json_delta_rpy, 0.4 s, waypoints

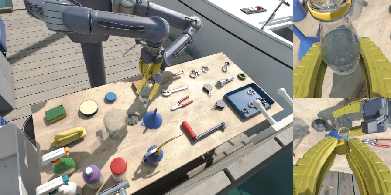R 528 260 1174, 0 0 -100, -34 94 0, 18. L 532 256 998, 63 -59 -50, -68 -73 0, 57. Camera 1052 39 1748, -54 24 -80, 25 96 12

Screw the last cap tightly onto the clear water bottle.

{"right": {"position": {"x": -3.2, "y": 2.8, "z": -14.4}, "rotation": {"roll": 0.0, "pitch": 0.0, "yaw": 0.4}, "grip": 0.09}, "left": {"position": {"x": -0.1, "y": 0.2, "z": 0.1}, "rotation": {"roll": 0.1, "pitch": -0.1, "yaw": 0.0}, "grip": 0.48}}
